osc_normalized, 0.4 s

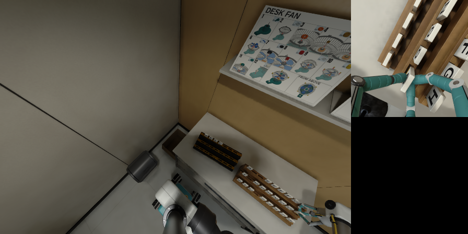R 515 -644 122, 0 0 -100, 100 0 0, 4, tips 0 -11 199, 4 6 198, -5 6 197. Base. Camera 34 34 1128, 41 38 -83, 67 -74 -1

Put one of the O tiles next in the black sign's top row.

[0.050, 0.370, 0.368, -0.001, -0.004, 0.031, 0.68, 0.000, 0.027, -0.017, -0.046, -0.007, -0.020, 0.042, -0.003, -0.025, 0.000, 0.000, 0.000]
